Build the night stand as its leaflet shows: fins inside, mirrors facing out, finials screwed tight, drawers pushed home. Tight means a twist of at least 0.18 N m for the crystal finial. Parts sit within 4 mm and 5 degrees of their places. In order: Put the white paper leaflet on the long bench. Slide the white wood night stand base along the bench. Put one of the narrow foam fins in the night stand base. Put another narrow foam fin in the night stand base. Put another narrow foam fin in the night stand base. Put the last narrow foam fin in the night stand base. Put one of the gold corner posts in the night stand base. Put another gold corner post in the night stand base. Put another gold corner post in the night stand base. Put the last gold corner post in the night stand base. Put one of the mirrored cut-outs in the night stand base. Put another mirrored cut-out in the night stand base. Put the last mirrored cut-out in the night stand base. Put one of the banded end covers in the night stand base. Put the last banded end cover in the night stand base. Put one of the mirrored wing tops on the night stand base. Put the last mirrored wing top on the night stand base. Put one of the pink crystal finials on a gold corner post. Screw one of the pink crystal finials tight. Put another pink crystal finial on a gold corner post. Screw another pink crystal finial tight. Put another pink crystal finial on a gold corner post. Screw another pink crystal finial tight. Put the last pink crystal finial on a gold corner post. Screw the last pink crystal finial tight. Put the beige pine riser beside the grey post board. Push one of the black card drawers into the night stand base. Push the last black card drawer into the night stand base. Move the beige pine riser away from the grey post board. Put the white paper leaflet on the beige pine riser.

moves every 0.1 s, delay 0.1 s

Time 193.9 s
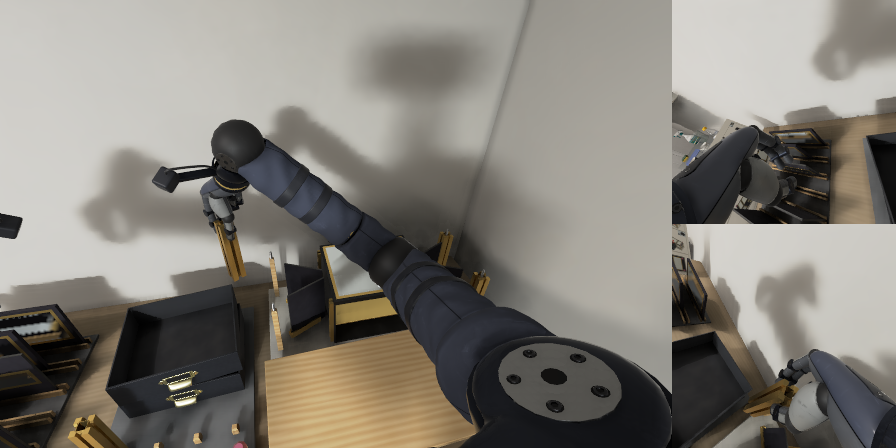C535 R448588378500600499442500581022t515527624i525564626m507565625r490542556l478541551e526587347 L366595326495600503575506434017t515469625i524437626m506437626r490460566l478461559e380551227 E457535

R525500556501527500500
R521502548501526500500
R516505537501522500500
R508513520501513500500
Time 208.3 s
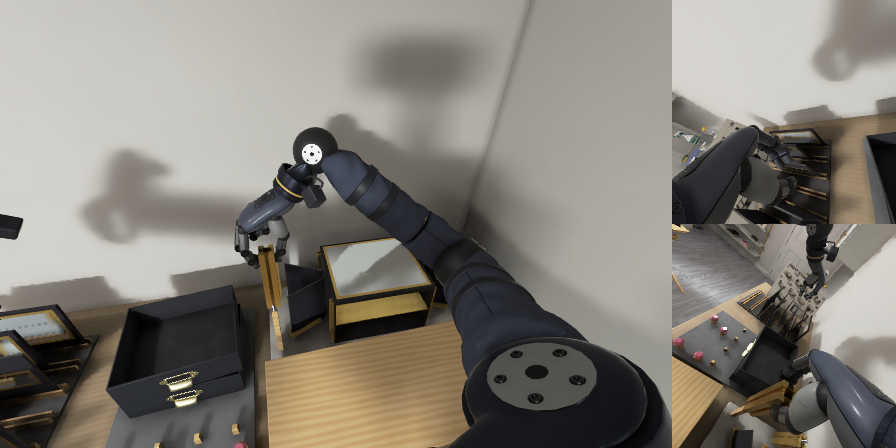C535 R467595358500600500402500479022t515527624i524564625m507564626r490542556l478541551e554588346 L366595326495600503575506434017t515469625i524437626m506437626r490460566l478461559e380551227 E457535

hold
Rt503522493i497488496r500501500
R499502500
R497506500501500500500
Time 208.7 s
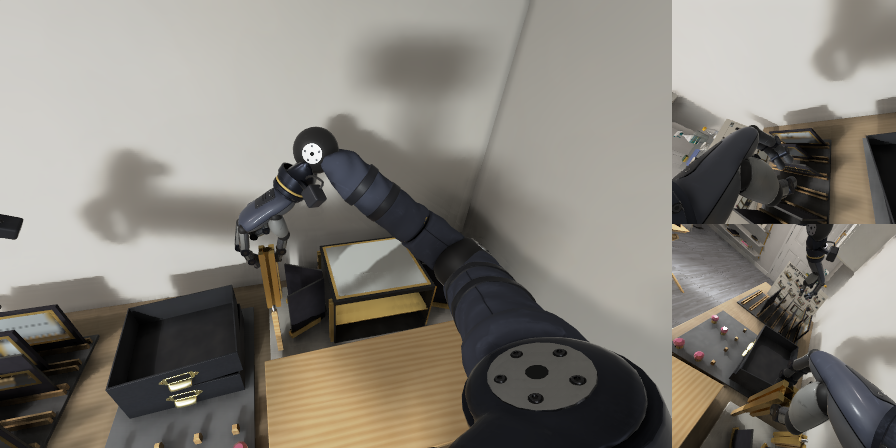C535 R467595358500600500402500480022t516527624i523564625m507563625r490543556l478541551e553588346 L366595326495600503575506434017t515469625i524437626m506437626r490460566l478461559e380551227 E457535

R496511500501500499500
R498515500
R500517500
R500517500
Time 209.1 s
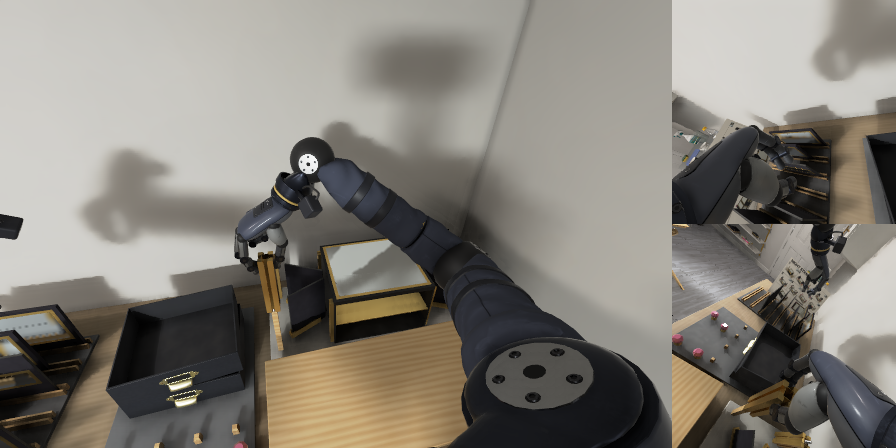C535 R466601358501600500402501480022t516527624i523564625m507563625r490543556l478541551e554590344 L366595326495600503575506434017t515469625i524437626m506437626r490460566l478461559e380551227 E457535

R500521500
R500528499
R500533499
R500537500
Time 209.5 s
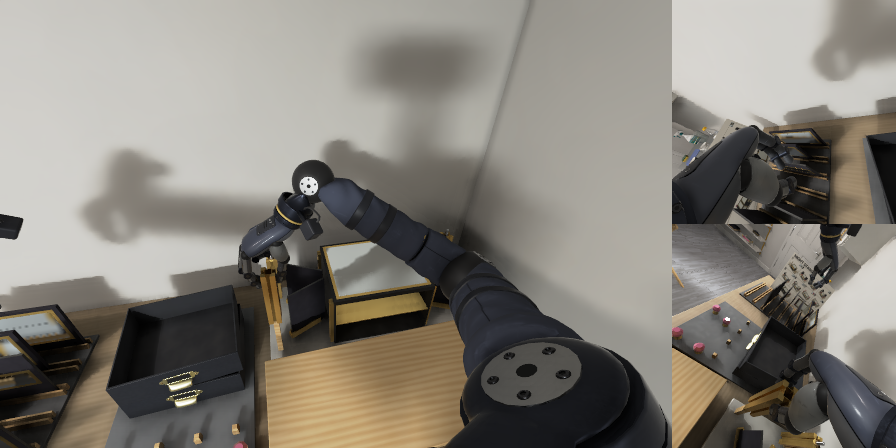C535 R466613358501600500402501479022t516527624i523564625m507563625r490543556l478541551e557595342 L366595326495600503575506434017t515469625i524437626m506437626r490460566l478461559e380551227 E457535

R500539500
R500540499
R500536500t501522493m499490496
R500530500
